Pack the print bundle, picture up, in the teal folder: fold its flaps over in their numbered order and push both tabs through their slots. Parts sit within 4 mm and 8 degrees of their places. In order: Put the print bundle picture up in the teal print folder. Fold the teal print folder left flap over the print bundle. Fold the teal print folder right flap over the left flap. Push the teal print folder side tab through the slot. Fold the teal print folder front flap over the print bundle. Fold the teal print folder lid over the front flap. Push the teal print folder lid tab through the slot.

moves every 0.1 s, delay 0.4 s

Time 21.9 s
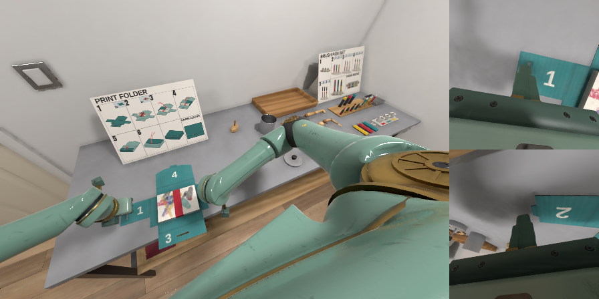C549 R506643324518580558412540473000e554578328 L410643291477594525593513534000e383561224

R498503503 L500505500
R496507505500499500500 L500510500
R496507503 L500509500
R497505500 L500505501
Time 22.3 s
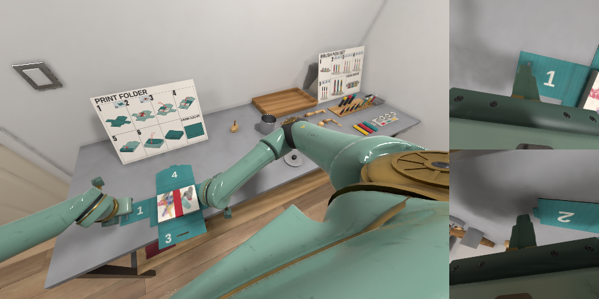C549 R506643324518579558413540472000e554578328 L410643292477594525593513534000e383561224

R497502498 L500504501
R496501498 L500505501
R495500498 L500506501
R495499498
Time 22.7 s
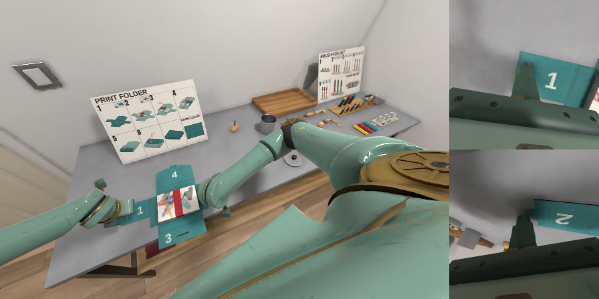C549 R504646326518579558413540472000e553579327 L409646292477594525593513534000e384563224

R496498498
R497496499
R500497500
R503499501
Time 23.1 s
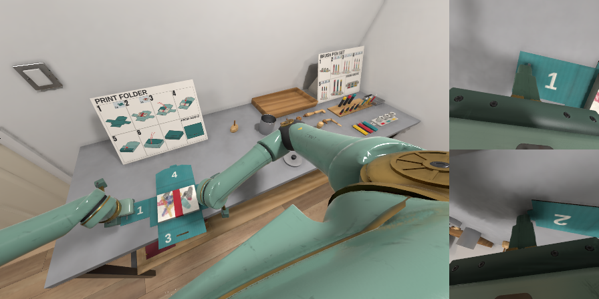C549 R503646326519579559413541472000e551580328 L409646292477594525593514534000e384563225

R503502501
R501504500
R497503499
R495500499
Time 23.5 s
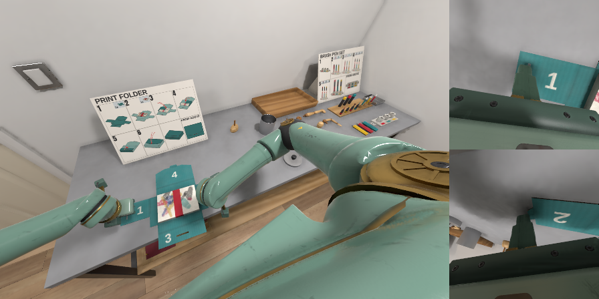C549 R504645326518579559413541472000e553579328 L409646292477594525593514534000e384563225

R494499499
R493497499
R492496498
R492497498
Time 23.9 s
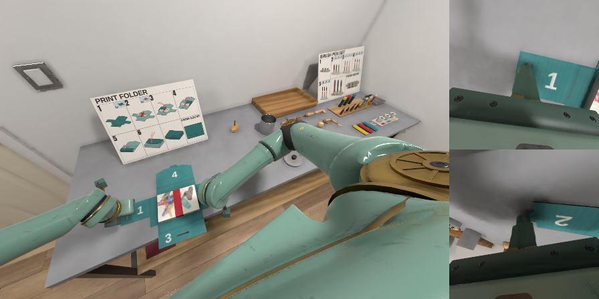C549 R504646326518579559413541472000e552580328 L409646292477594525593514534000e384563225

R493499498
R493500499
R494503499499500504500
R495506499498500508500
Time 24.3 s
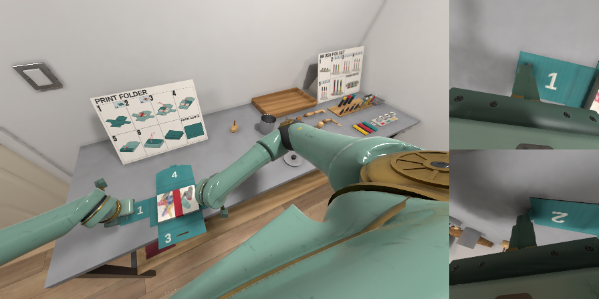C549 R502645325518579559413541472000e550580328 L409646292477594525593514534000e384563225

R497506499497500509500
R498504499496500508500
R499503499496500508500
R499502499497500507500
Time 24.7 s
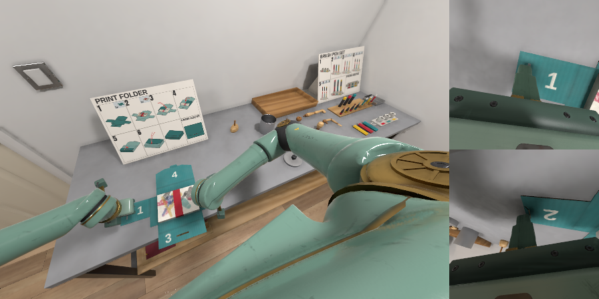C549 R499646325514581558411535472000e551580327 L409646292477594525593514534000e384563225

R499500499497500506500
R497497498498500505500 L500505501
R489497496498500504500 L500504500
R482500495498500504500 L500502500
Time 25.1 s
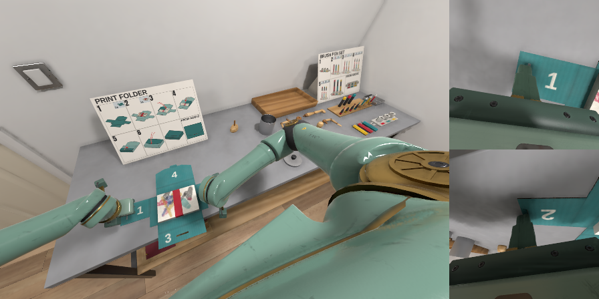C549 R499646325504584555407523470000e557579328 L409646292477594525593514534000e384563225

R486505497499500503500
R494508499499500502500
hold
R500505501
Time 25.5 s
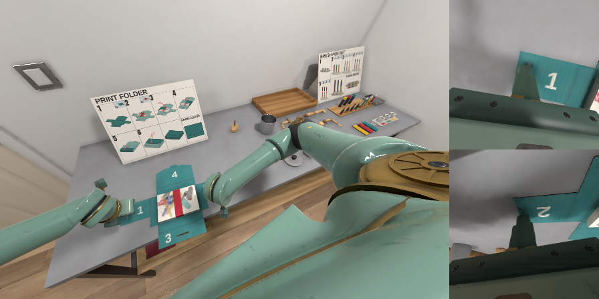C549 R496645323498585552406517470000e557580327 L409646292477594525593514534000e384563225

hold
hold
hold
hold
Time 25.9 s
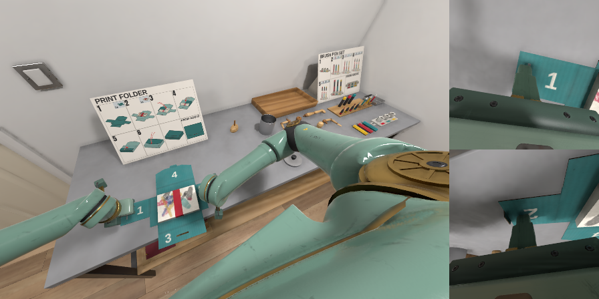C549 R493647323496586552406514470000e556580327 L409646292477594525593514534000e384563225

L500498500
L498495499
L490495491
L483498483
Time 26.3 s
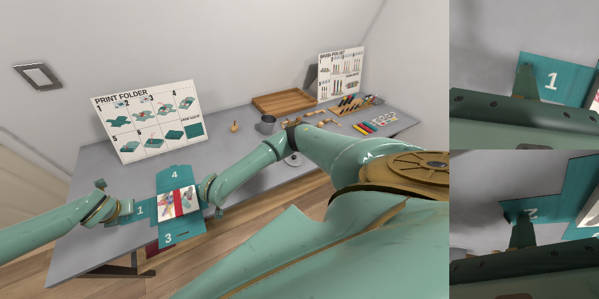C549 R493647323496586552406514470000e556580327 L409646292477594525593514534000e384563225

L486502486500500499500
L495505496500500498500
L500506501500500498500
L502504502501500498500
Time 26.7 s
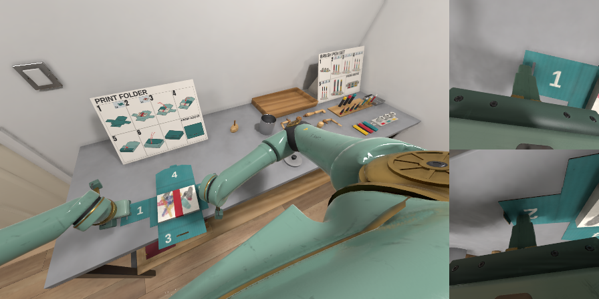C549 R493646323496586552406514470000e556580327 L405644288477594525593513534000e381561220

L503502501501500497500
L504501501501500496500
L504500501501500496500
L502499501501500497500
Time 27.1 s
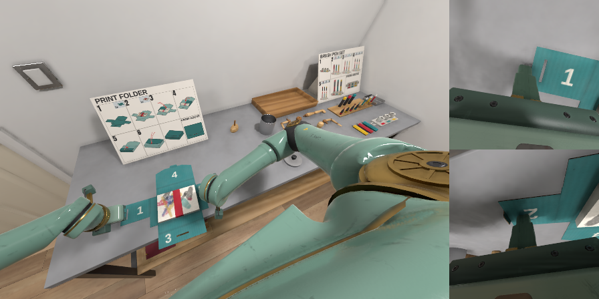C549 R493646323496586552406514470000e556580327 L405646287480594526593510534000e381562218

L502496501
L502493501
L500496500
L497500500
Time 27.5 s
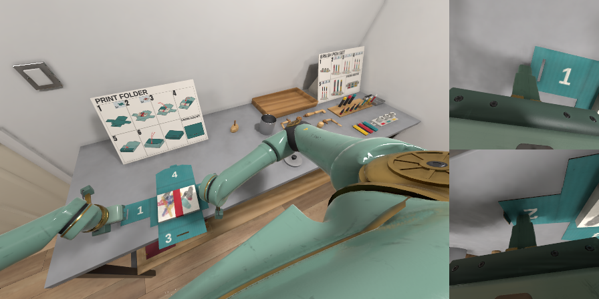C549 R494646323497586552406514470000e556580327 L405646287484595527594505535000e381563216

L497504500
L500506500
L503505501
L504500502
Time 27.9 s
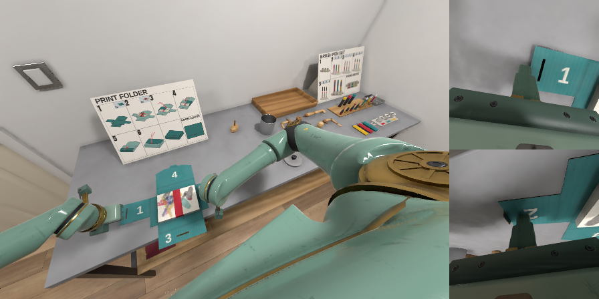C549 R493646323496586552406514470000e556580327 L405645287485595528594505534000e380562215

L504495502500500499500
L504491501501500498500
L505485502
L507479503
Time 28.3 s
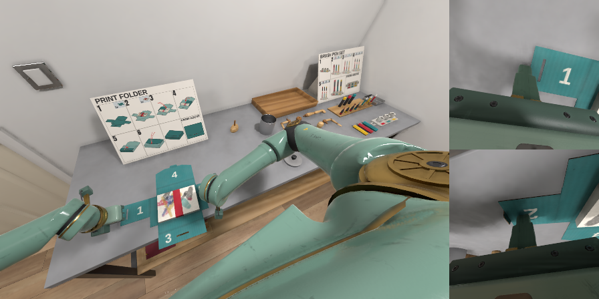C549 R494646323496586552406514470000e556580327 L405646287484595527594505535000e380563216

L511474504e498491502
L515473505
L519475507500501498500
L522479507501501496500
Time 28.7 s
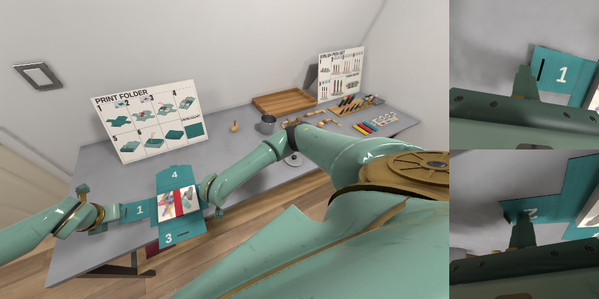C549 R494646323497586552406515470000e556580327 L406640287485595528594504535000e379559215

L523486507503500491500
L523494506505500487500
L521496505506500484500
R500505500 L521497505506500482500
